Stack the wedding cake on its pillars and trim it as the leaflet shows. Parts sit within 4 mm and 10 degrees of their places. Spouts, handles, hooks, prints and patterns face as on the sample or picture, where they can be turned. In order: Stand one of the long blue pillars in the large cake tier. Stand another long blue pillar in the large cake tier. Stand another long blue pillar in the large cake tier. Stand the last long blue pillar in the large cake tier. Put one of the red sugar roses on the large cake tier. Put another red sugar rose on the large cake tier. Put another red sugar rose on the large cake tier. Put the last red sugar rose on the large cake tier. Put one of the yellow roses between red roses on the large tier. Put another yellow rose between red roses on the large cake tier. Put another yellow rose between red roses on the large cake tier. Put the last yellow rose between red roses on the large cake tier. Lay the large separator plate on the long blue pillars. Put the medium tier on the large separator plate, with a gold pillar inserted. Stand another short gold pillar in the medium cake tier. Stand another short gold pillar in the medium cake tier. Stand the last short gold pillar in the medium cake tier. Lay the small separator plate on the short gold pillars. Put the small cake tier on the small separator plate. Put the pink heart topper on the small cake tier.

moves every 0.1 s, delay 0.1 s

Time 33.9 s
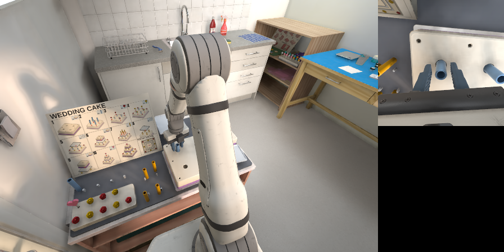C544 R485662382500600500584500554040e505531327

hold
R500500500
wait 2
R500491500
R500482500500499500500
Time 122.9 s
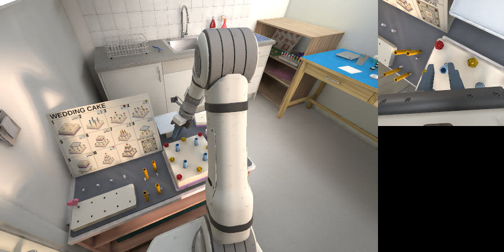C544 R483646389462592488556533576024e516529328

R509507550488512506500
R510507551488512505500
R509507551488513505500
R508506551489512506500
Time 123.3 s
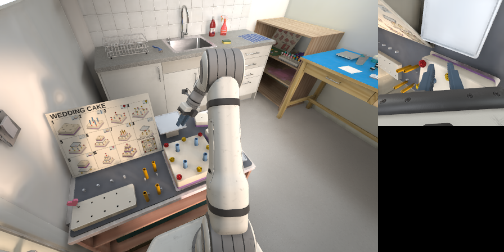C544 R488649415450584478566553554024e521550352

R509506549490511506500
R508505545490511505500
R506504534493508503500
R503502522496505502500
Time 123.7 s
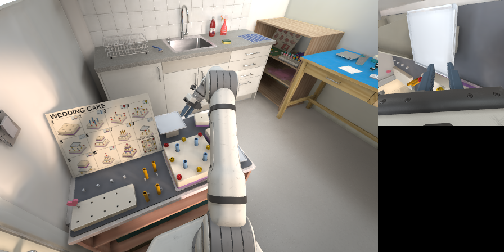C544 R491652435440576474569565533024e525570366

R501500510498503501500
hold
hold
R500499500
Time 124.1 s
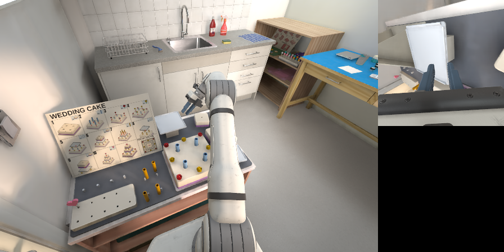C544 R492652439439574474569567528024e525574368

R500500501500500501500
R501503501498500506500
R502507500496500512500
R502509500494500515500
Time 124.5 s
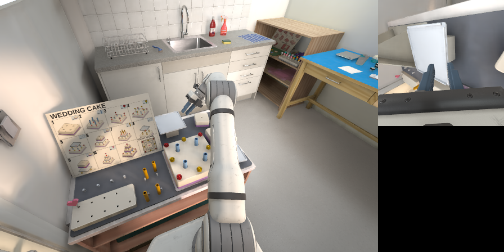C544 R492653439436572473566570528024e527576369

R501508501494500515500
R501508501494500515500
R501509500494500515500
R498510498494500515500
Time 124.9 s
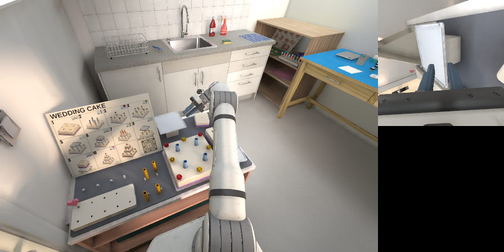C544 R493656440422553467549585521024e531589373

R494510497494500514500
R490508496496500509500
R488506495
R488504495
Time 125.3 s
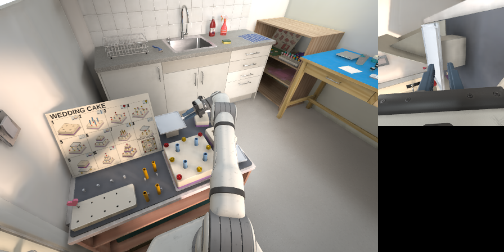C544 R490661438413534464532594513024e532601375

R491504496
R496502498
R499500499
hold
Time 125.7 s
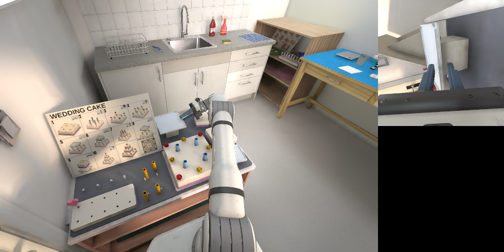C544 R487662437413534464532594513024e531600375

hold
R500499500500500500476
hold
hold
R500500500
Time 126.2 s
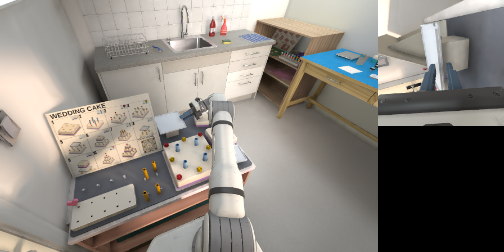C544 R487662437413535464532594513015e531600375

hold
hold
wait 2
R500496500
R500492500
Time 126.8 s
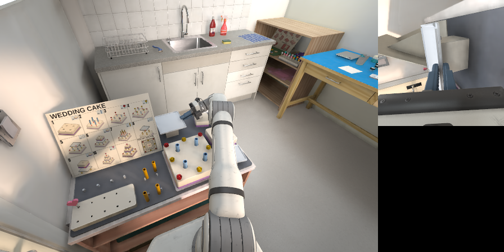C544 R487662437413534464532594513007e531600375

R500489500
R500491499
R500495499
hold
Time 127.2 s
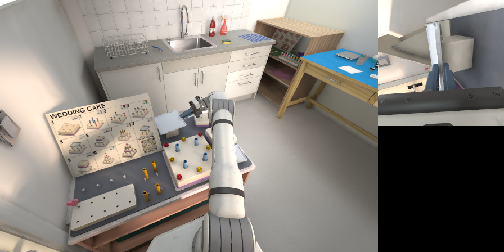C544 R486659437413535464532594513007e531597375

hold
hold
R501492500498500505500
R501483500496500511500
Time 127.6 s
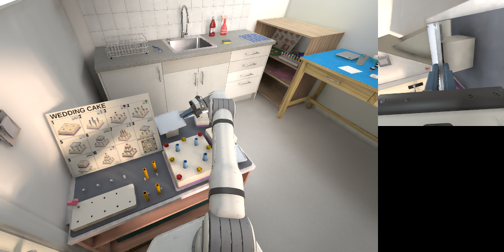C544 R486658437413533464531594513007e531597375

R501479500495500513500
R500477500494500514500
R501474499495500512500
R503474495496500509500
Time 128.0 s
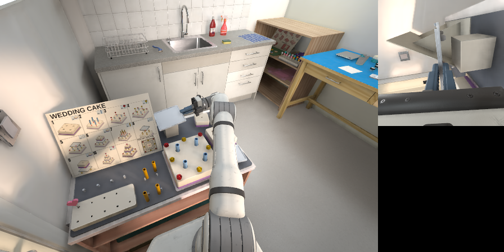C544 R487649437408513462512599505007e532601375

R510479481498500505500
R518485467
R524490458
R526496455500499500500
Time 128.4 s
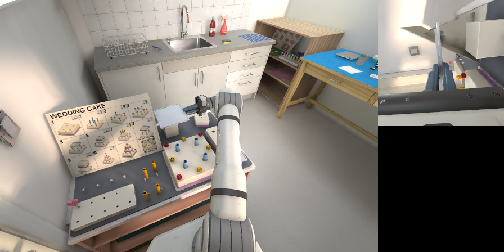C544 R494640425408507462507600503007e537584371

R526499455
R526499455
R526500454
R526501454
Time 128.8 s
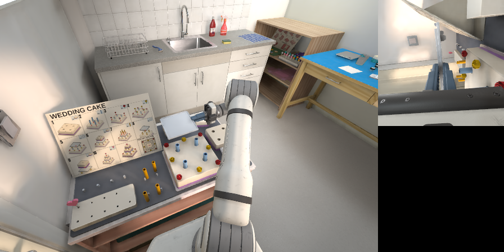C544 R503640408408507462507600503007e542573365

R526501455
R526503455500498500500
R523509459
R519514466
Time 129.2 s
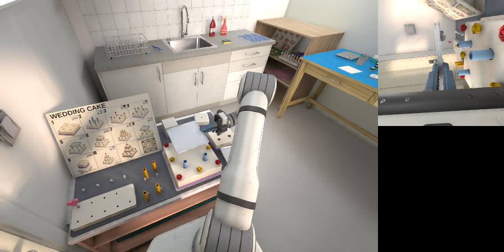C544 R514641388408507461507600503007e549563358

R511517480
R504516493
R501511500
hold
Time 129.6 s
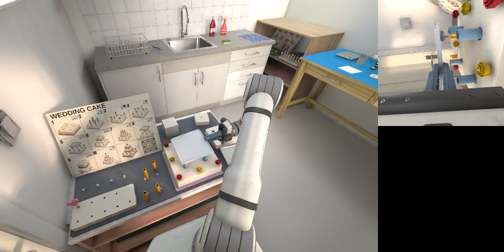C544 R518647381408507460507600503007e554564357

hold
hold
R499504500
R499508500
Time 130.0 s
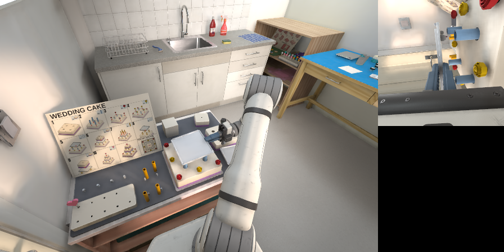C544 R518649381408508460507600503007e554566358

R499508500499500501500
R500507500
R500507500
R500508500
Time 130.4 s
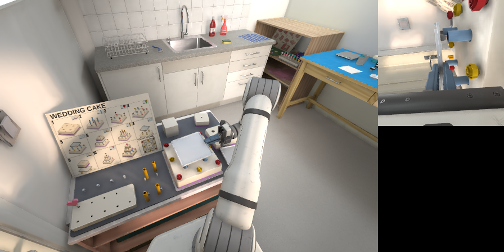C544 R518652381408507460506600502007e554568359

R501508499
R501506499
R501504500
hold
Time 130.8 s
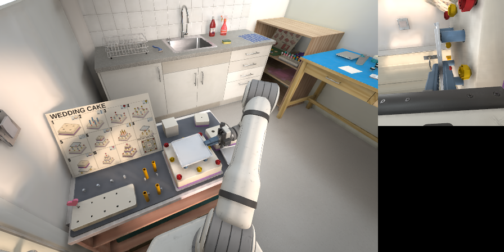C544 R518655381408505461505600502007e555571360

hold
hold
R500500500501500499511
hold
R500500500500500499500
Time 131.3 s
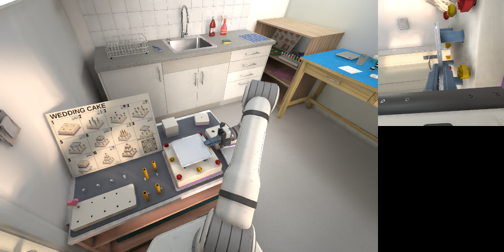C544 R518655381408506460506600503016e555571360

hold
hold
hold
R506500502
R512499505
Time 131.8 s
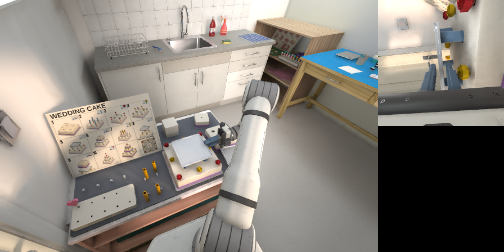C544 R519655382408507460506600502018e555571360

R515497505501498497500
R513495504503495493500
R509495503504492490500
R505497504505490487500
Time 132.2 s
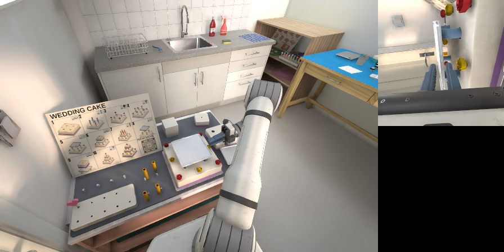C544 R524654384411514456513599506018e557570359

R504500505505489486500
R505501506506489486500
R506502507506489486500
R507503508505489486500
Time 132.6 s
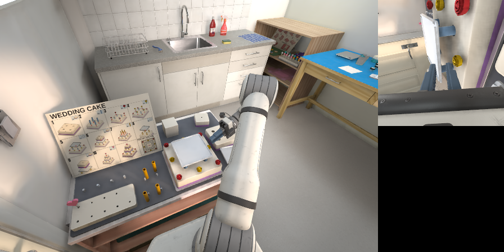C544 R527654386425535445531593518018e551565358

R507503508505489486500
R507504508506490486540
R507503509506490486540
R508503509505489486540
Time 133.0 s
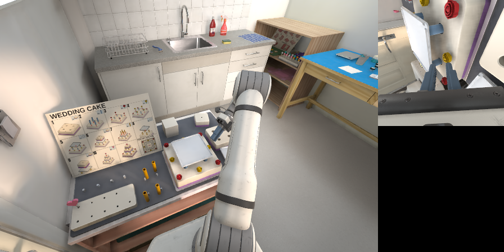C544 R530655390444554438546583531018e545562358

R507504510505489486540
R507504509506489486540
R508503509506489486540
R509503509505489486539
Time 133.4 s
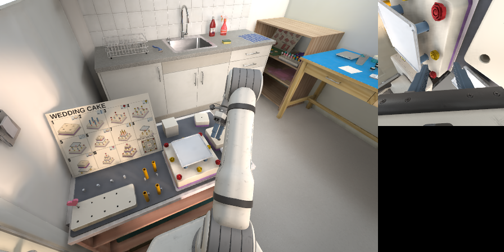C544 R534657395471571436556567548056e538560359

R508503511505489486500
R508503511506489486500
R508502510506489486500
R509502511506490486500
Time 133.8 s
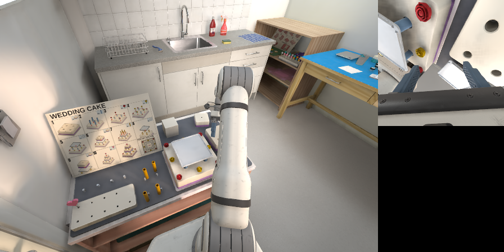C544 R537658399497579439560550563086e531559359

R509503512506490486500
R509503512505489485500
R508502512505489485500
R508501512506489486500
